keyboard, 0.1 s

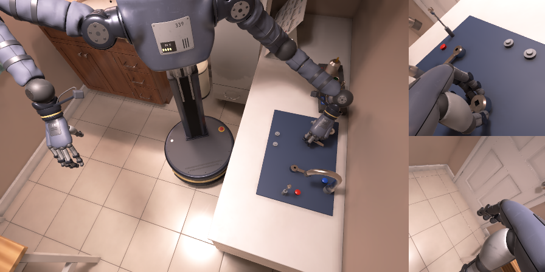R -495 688 351, 0 100 0, 21 0 -98, 96, tips 15 -12 123, 21 106 124, 4 106 125, -13 107 122, -28 104 102. L 403 977 518, -10 99 7, 56 0 83, 25, tips 15 -26 124, 24 -65 126, 6 -66 125, -10 -41 59, -21 -40 54. Base. Camera 1011, -7 87 48, 100 8 0

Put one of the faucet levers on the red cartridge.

L> r18 x15 thumb 0 -1 -1 ring 1 -1 -1 little 0 -1 -1
